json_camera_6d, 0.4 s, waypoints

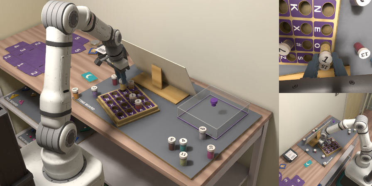R -80 -61 1634, 16 75 64, -61 -43 66, 28. Base. Camera 996, -5 -81 -58
{"arm": {"position": [-0.080, -0.061, 1.634], "rotation": [-0.777, 0.496, -0.387, -0.608, -0.434, 0.665], "gripper": 0.028}, "base": [0.000, 0.000, 0.000]}

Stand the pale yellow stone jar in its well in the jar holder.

{"arm": {"position": [-0.080, -0.057, 1.637], "rotation": [-0.777, 0.497, -0.386, -0.608, -0.434, 0.665], "gripper": 0.023}, "base": [0.000, 0.000, 0.000]}
